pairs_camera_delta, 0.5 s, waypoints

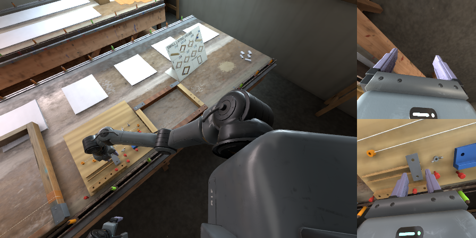R -395 221 797, 0 50 87, 79 -53 30, 45. L -316 568 677, 0 50 87, -12 86 -49, 94. Base. Head -83 60. Camera 1653, 0 -50 -87

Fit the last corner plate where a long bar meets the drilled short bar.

R: position x=-4 y=+20 z=+33 rotation rx=+0.0 ry=-1.5 rz=-2.8 | L: position x=+1 y=+0 z=+0 rotation rx=+0.0 ry=+0.1 rz=+0.0 | base forward=+0 left=+0 turn_left=+0.0
